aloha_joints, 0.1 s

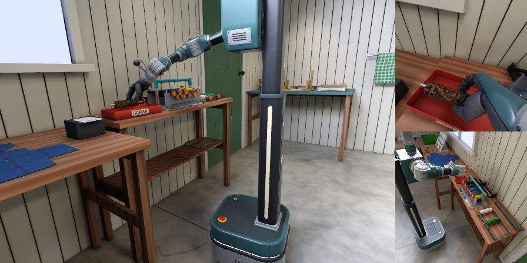R joints 76 -2 -108 77 -148 60 -51, 579 228 897, 12 44 -89, 96 -27 0, 33, tips 15 25 124, 23 72 125, 7 73 125, -10 43 56, -22 42 51. Torso joints 763. Base. Camera -282 1073 1015, 47 -85 -25, -88 -48 -4
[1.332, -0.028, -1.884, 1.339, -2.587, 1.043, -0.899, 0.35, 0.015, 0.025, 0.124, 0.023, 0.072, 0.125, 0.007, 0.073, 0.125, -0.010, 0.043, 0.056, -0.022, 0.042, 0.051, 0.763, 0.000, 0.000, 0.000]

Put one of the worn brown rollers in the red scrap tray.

[1.248, -0.023, -1.855, 1.293, -2.666, 1.015, -0.913, 0.19, 0.019, 0.061, 0.110, 0.021, 0.054, 0.120, 0.006, 0.055, 0.119, -0.010, 0.043, 0.056, -0.022, 0.042, 0.051, 0.764, 0.000, 0.000, 0.000]
